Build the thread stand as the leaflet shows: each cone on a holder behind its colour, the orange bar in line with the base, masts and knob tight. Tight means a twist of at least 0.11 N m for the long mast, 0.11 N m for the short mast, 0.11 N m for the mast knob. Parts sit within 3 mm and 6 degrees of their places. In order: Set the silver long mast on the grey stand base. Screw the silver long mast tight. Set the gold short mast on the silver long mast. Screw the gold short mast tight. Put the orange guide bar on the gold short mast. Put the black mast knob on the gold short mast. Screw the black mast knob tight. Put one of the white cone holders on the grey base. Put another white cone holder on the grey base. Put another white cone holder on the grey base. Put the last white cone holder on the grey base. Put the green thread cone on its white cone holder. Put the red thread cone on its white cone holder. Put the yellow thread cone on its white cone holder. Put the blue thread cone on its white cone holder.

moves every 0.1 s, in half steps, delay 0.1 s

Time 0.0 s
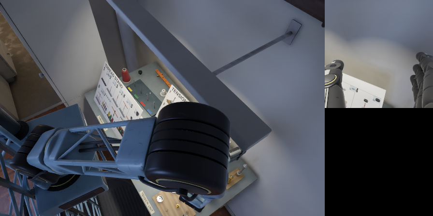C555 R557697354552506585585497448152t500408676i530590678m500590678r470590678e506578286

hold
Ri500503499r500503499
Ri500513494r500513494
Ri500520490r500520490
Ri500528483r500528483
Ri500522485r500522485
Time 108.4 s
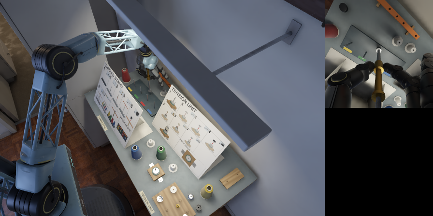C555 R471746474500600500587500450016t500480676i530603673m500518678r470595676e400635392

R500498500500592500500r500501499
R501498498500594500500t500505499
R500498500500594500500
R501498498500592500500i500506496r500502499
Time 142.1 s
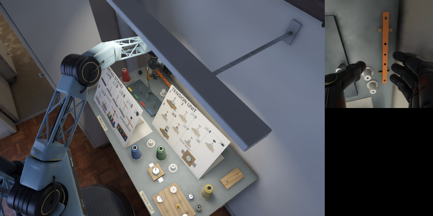C555 R489766495515598508585482549056t500459676i530538678m500539678r470538678e416656402

R510528500504494495500
R506518499
hold
R501500498
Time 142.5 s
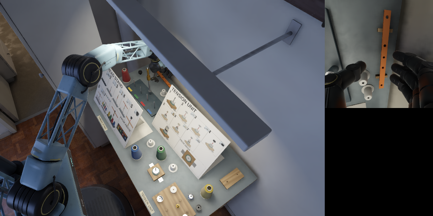C555 R491771495517598511582479553056t500459676i530538678m500539678r470538678e416657402

hold
R500502500
R506514502498500503500m500499500
R509526504496502509500
R513536507495502511500
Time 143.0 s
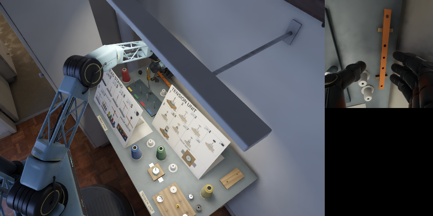C555 R492774496515598509583483553056t500459676i530538678m500538678r470538678e419661403

R510536507495500511500
R506536505
R506536502
R502530501
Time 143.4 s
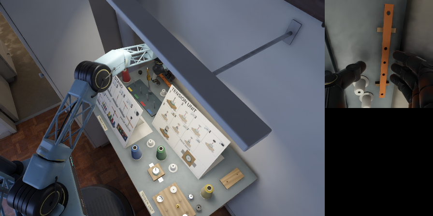C555 R494781497510599507584488553055t500459676i530538678m500538678r470538678e424670405

R502522501
hold
hold
R498500499t500501500
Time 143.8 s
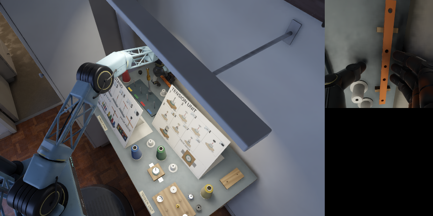C555 R494784497510599507584488553055t500459676i530538678m500538678r470538678e425671405

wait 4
R500502500
hold
hold
R500500500499500502500
R501498498498500503500t500501500i500499500m500499500r500498500
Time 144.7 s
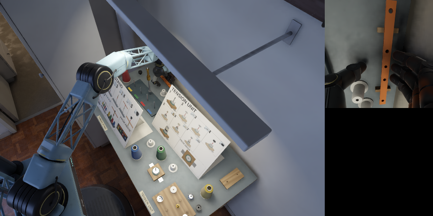C555 R494784497510599507584488553055t500460676i530538678m500538678r470538678e425671405

R503498500t500504500i500495500m500496500r500495500
hold
R500500500t500504500i500495500m500496500r500495500
R500502500499500502500t500504500i500495500m500496500r500495500
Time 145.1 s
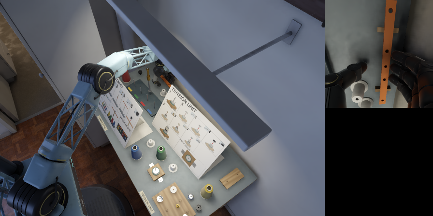C555 R494784497508599506584490553049t500463676i530534678m500535678r470534678e425673405

Rt500504500i500496500m500496500r500495500
R502500501499500502500t500504500i500496500m500496500r500495500
R502498501t500504500i500496500m500496500r500495500
Rt500504500i500496500m500496500r500495500
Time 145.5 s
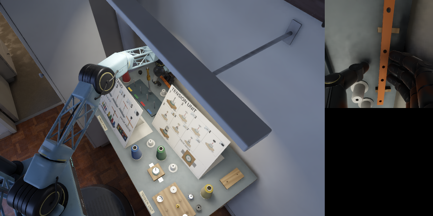C555 R494785497507600505584491553040t500467676i530530678m500530678r470529678e426674406

R501502498499500502500t500504500i500496500m500496500r500495500
Rt500504500i500496500m500496500r500495500
R500502500499500502500t500504500i500496500m500496500r500495500
R500500500t500504500i500496500m500496500r500495500
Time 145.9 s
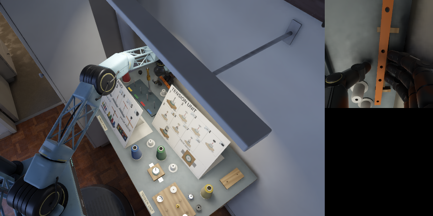C555 R494785497507600504584492553032t500471675i530526678m500526678r470524678e427675406

Rt500504500i500496500m500496500r500495500
R500502500499500502500t500504500i500496500m500496500r500495500
R500502500t500504500i500496500m500496500r500495500
Rt500504500i500496500m500496500r500495500
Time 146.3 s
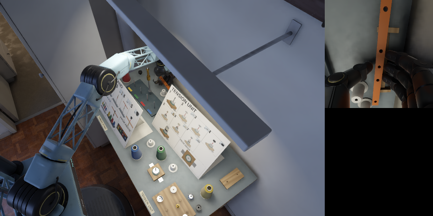C555 R494785497506600504584493553022t500475675i530520678m500521678r470518678e428676406

Rt500504500i500496500m500496500r500495500
Rt500504500i500496500m500496500
R498504499500500503500t500499500i500501500m500496500r500499500
Ri500501500m500496500
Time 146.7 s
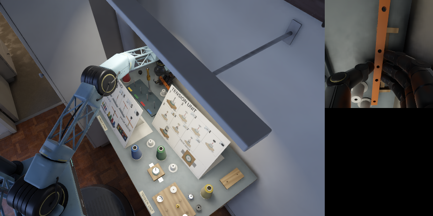C555 R494785497506600504584493554016t500478676i530518678m500517678r470515678e428677406

Rt500503499i500498499m500501500r500498499
Rt500507498i500496499m500500499r500496499
R498502499t500510497i500494499m500498499r500495499
R498498499m500496499
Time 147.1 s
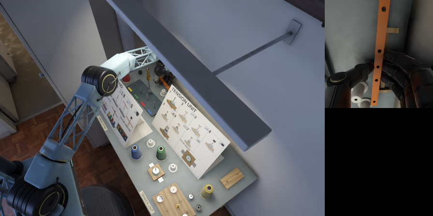C555 R494785497505600504584494554015t500478676i530517678m500517678r470515678e428677406

R498492499r500494498
R498486499i500495498
R498478499
R497474498r500495498
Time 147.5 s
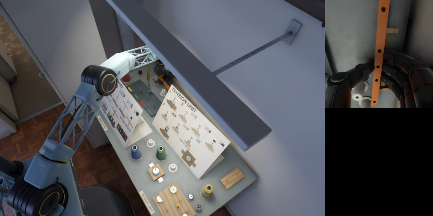C555 R494782497505600504584494554014t500479676i530517678m500516678r470514678e428675405

R495472496
R490464493501500498500
R484452491504500495500
R481432491509498491500
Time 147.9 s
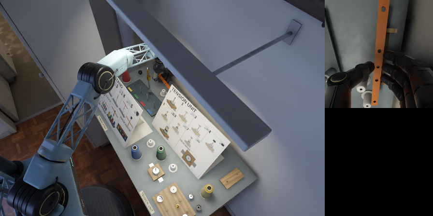C555 R492777496506600505584493554014t500479676i530517678m500516678r470514678e426670404

R483416493514498491500
R492398497520496490500e459400461
R500386500523496489500e464404454
R508382499520494490500e476414451
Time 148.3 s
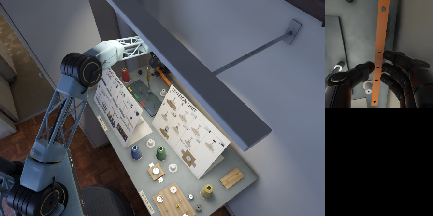C555 R490755496514597519582478554014t500479676i530517678m500516678r470514678e417646395

R512388494513492492500e488432452
R507400483504492498500
R500412470495492504500
R490416456485490507500
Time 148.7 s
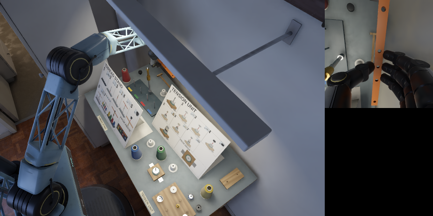C555 R491733493515596524578474557014t500479676i530517678m500516678r470514678e415634386

R478422445476488510500
R466434441475490511500
R461448442476492512500
R459464451481494509500
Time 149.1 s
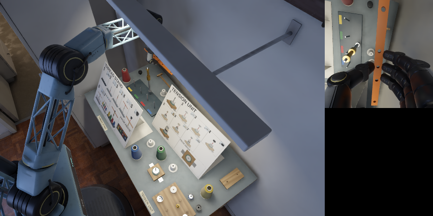C555 R486720482508599512575486565014t500479676i530517678m500516678r470514678e414630382

R463478463486496505500
R477490481492498504500
R493498493
hold
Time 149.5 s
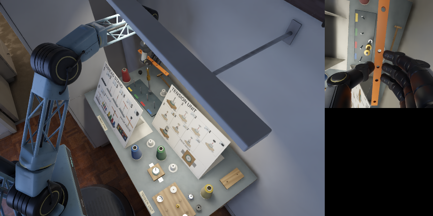C555 R480716475504600505573494568014t500479676i530517678m500516678r470514678e411625379

hold
R485506497
R473514493
R464518491
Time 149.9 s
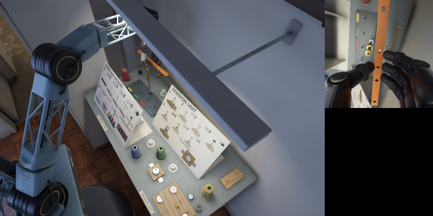C555 R477718475504600504573494568014t500479676i530517678m500516678r470514678e410624379

R467516491
R476518495
R485518497
R494512498
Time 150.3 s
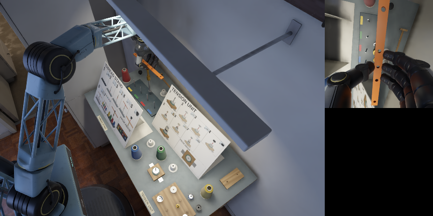C555 R472721474504600504573494568014t500479676i530517678m500516678r470514678e408622378

hold
hold
hold
R501500498501502498500
R503504500
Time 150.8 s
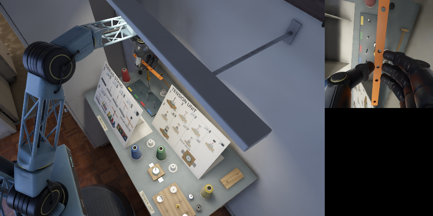C555 R472722474504600504574494568014t500479676i530517678m500516678r470514678e407622378

R503508500500500500500
R503510500
R502510501
R500510500
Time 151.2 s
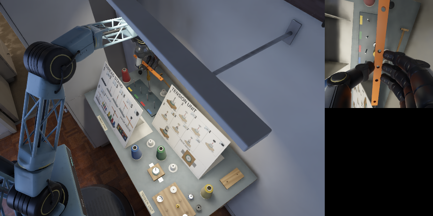C555 R472723474504600504574494567014t500479676i530517678m500516678r470514678e407623378

R500512500
R501512498
R501510498
R501510498
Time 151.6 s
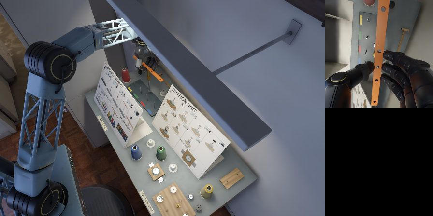C555 R472726474504600504574494567014t500479676i530516678m500516678r470514678e408623379

R500510500
hold
hold
R500500500
hold
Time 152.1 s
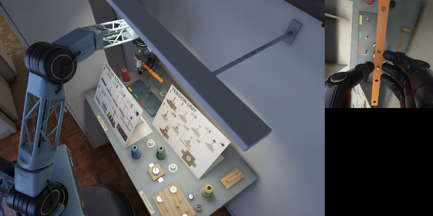C555 R472727474504600504574494567014t500478676i530517678m500516678r470515678e408623379

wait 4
Rt500504499i500498499m500498499r500498500
R503500500t500501500i500499500m500499500r500499500
Rt500499500i500501500m500501500r500501500
hold
Rt500499500i500501500m500502500r500501500
Ri500502500m500502500r500502500
Rt500495500i500505500m500506500r500505500
Rt500493500i500507500m500508500r500510500
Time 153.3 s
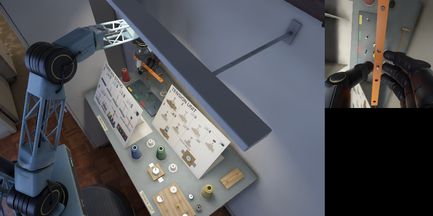C555 R472727474504600504574494567018t500476676i530518678m500517678r470516678e408624379

Rt500492499i500506500
Rt500497500
Rt500501500
hold
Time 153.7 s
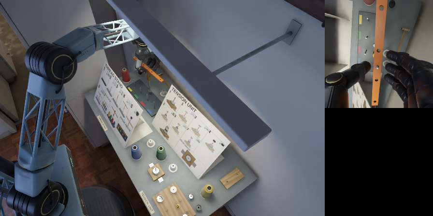C555 R472727474504600504574494567032t500470676i530525678m500525678r470525678e408624379

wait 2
Ri500501500m500501500r500501500
Rt500491503i500514503m500510503r500514503
Rt500470507i500547504m500530506r500539505
Rt500448503i500579491m500548503r500571495
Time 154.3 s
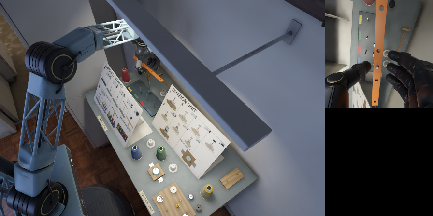C555 R472727474504600504574494567039t500468677i530532680m500531680r470533680e408624379

Rt500447498i500581477m500549498r500574483
Rt500459493m500538494r500552481
Rt500479494
Rt500490497i500510492r500516489
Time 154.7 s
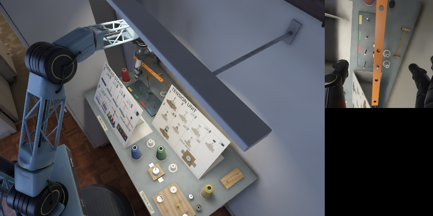C555 R472727474504600504574494567152t500412677i530620661m500587679r470613666e408624379

Rt500495498i500505496r500512490
R498498499t500499499m500499500
R500490500501500498500t500504500m500495500r500503497
R500480503503498500500t500507500m500492500
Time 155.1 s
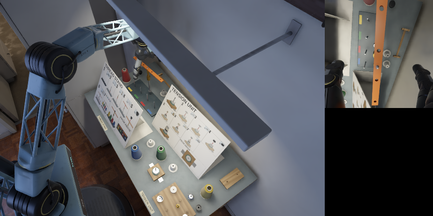C555 R472726474505600505574493567152t500410676i530625657m500588678r470620661e407623378

R500470507504494498500t500510500m500490500
R501468513508492496500t500510499m500490499
R498466520509488494500t500509499m500489499
R498466523510484493500t500507499m500489499
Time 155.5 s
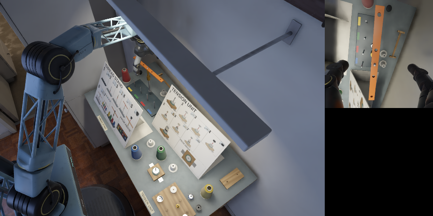C555 R472721476506599509571489570132t500420676i530625657m500576678r470621660e407621377

R499468529514482491500t500506500m500490500
R500472534515480489500t500507500m500490500
R501474540517476487500t500507500m500489501
R500478544517474487500t500508500m500488501
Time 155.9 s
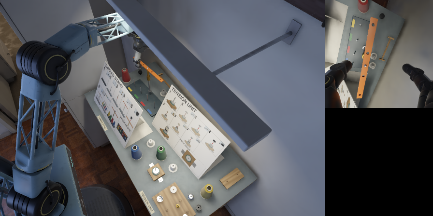C555 R472714484512597521556476579109t500429676i530625657m500562678r470621660e406618373

R499482546515474486500t500508500m500488500
R499486546513476485500t500509500m500489500
R497494545512476487500t500509500m500489500
R498498543509476487500t500509500m500489500
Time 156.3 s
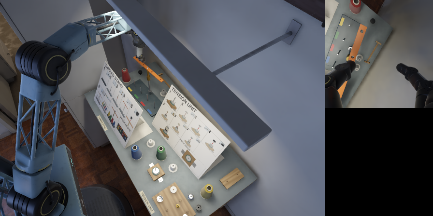C555 R472711494516593533538463585087t500438676i530625657m500548678r470621660e406618373

R499502539505478489500t500509500m500488500
R497508538503480490500t500510500m500488500
R495516538501480491500t500509500m500495500
R491526536499478492500t500510500m500495500
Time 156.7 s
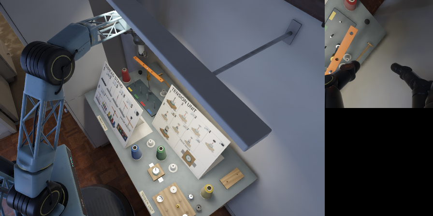C555 R472712502518591537523459588066t500447676i530625657m500536678r470621660e408621375

R491534536496476492500t500511500m500496500
R489542536493476493500t500512500
R486548537490474493500t500512500
R483554534487472493500t500503499m500495499r500503497
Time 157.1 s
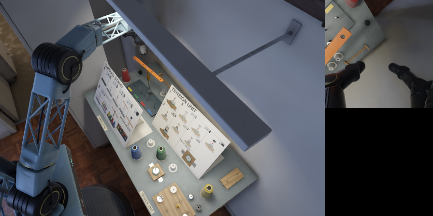C555 R469720509516592536505463593050t500459676i530625657m500532678r470621660e410627381

R481558533486472495500t500507498i500495504m500487496r500500499
R480560530485474497500t500503500i500500499m500501500r500504497
R477562525484474498500t500503500i500501500m500501500
R474562523483474500500t500502501m500507502r500505496
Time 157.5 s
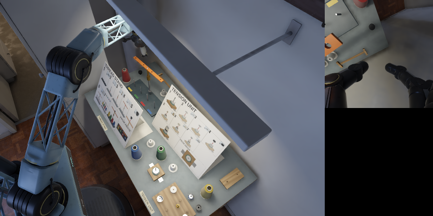C555 R465732516513595529485473595038t500465675i530622659m500526677r470620662e413638391

R474560518483474500500m500504501r500505496
R474562516482476501500t500501500r500503497
R473562513480476503500
R476562510479478505500
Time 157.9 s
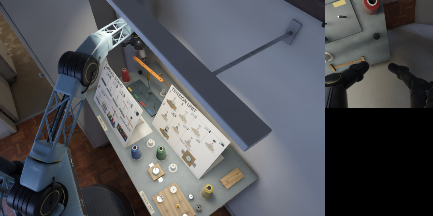C555 R459745520508598518467486593042t500466676i530624657m500531678r470623658e415652400

R477560508482480504500r500503497
R478558504486484505500
R482552501489486505500
R487548501489490505500
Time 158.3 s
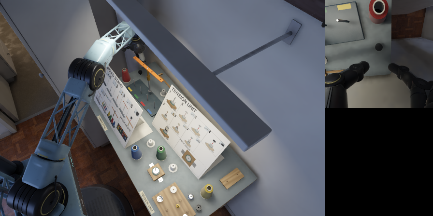C555 R454759521502600505454496588042t500466676i530624657m500531678r470622659e417671409

R490544500492492504500
R491540499495494504500
R495530496497496500500
R497524498499498502500
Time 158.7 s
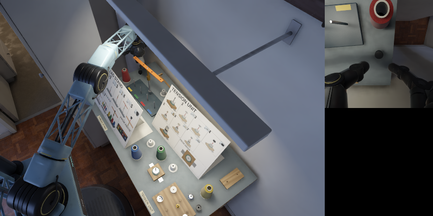C555 R453767521500600501449499586042t500466676i530624657m500531678r470622659e417680411

R498514499
R501504498500500500500
hold
hold
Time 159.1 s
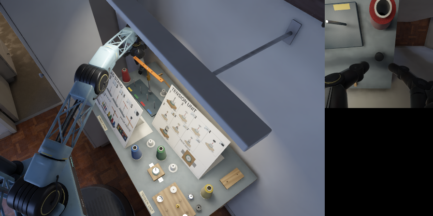C555 R452769520500600501449499586042t500466676i530624657m500531678r470622659e417680411

R500518500
R500536500500498500500
R500544500
R503540500
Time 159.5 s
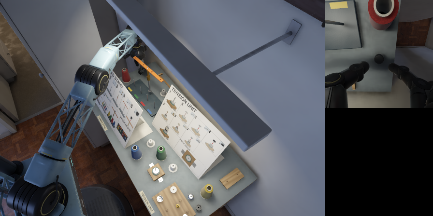C555 R452774521500600500448499586042t500466676i530624657m500531678r470622659e417682412

R501542498
R500544500t500502500m500498500r500503498
R500534500t500501500
R500520500t500506499i500497503m500490498r500500499
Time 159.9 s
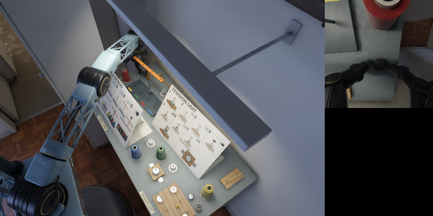C555 R452783521500600500448500586041t500467676i530624657m500531678r470623658e418687413

Rt500502500i500501500m500498500r500501499
R500502500t500504499i500499501m500494498r500500501
Rt500508498i500496504m500489497r500496504
R501498498498500499500t500502501i500500499m500498501r500501500
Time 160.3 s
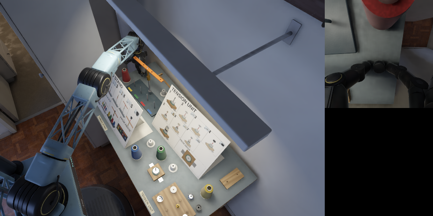C555 R452785521500600500448499586031t500470675i530623659m500525677r470625657e418688413

Rt500504501i500503497m500499502r500501499
R500500500500500500500t500503499i500503498m500496499r500502498
Rt500513496i500495504m500480493r500496503
Rt500520492m500470486r500493506
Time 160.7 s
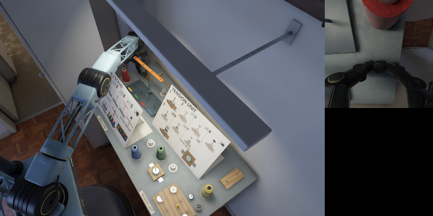C555 R453785521500600500448500586023t500474675i530623658m500521677r470622659e418689413

Ri500490508r500492506
Rt500520492i500494504m500472487r500492506
Rt500519493i500497502r500492506
Ri500499501m500471487r500492505
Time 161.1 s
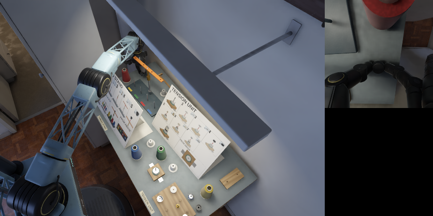C555 R452785521500600500448500586021t500475675i530607671m500520677r470613666e418689413

Rr500492505
R498496499i500502498r500492505
R500484500i500501499r500492505
R499468502501498498500r500492504
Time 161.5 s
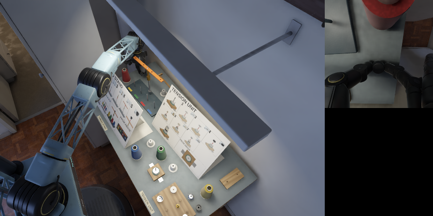C555 R452784521500600500448500586021t500476675i530606671m500520677r470605672e418689413

R499452504504494498500
R497440508508488496500
R498424513513480492500r500496501
R497410518519472487500e480400473
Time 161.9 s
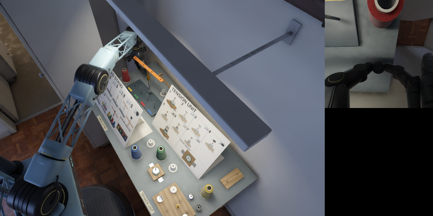C555 R452774522502600504443498582021t500476675i530603673m500520677r470597675e417681412

R497404515523464482500
R497406510524460480500
R500410503525458479500
R503412492524454478500
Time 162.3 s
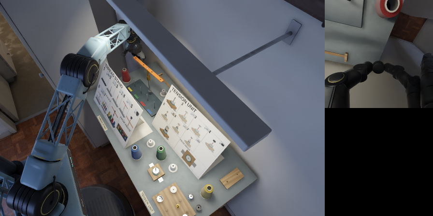C555 R452752526512596525420495560021t500476675i530603673m500520677r470594676e413653401

R507412473520452475500
R513414455516450475500
R519418440509450477500
R521420431502448477500
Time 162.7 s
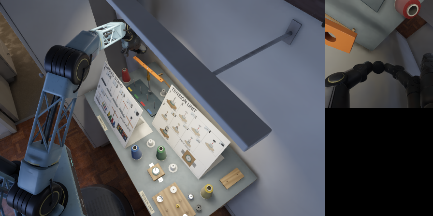C555 R454734518517589542404505527021t500476675i530603673m500520677r470594676e415632384

R522424429491448479500
R522428432481450481500
R523434438472452487500
R522440439466454493500
